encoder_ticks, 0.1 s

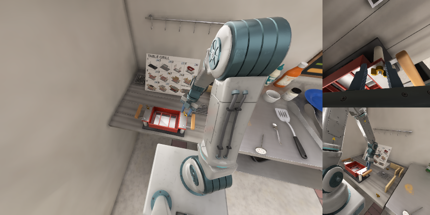R joints -22 20 -16 129 20 43 22, 399 77 116, -17 11 -98, -51 -86 -1, 36. Torso joints 537. Base. Camera -5 163 717, 56 11 -82, 19 -98 0
1794,2280,1861,3511,2270,2532,2294,36,537,0,0,2048

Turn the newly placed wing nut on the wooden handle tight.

1789,2269,1863,3531,2269,2526,2299,36,537,0,0,2048
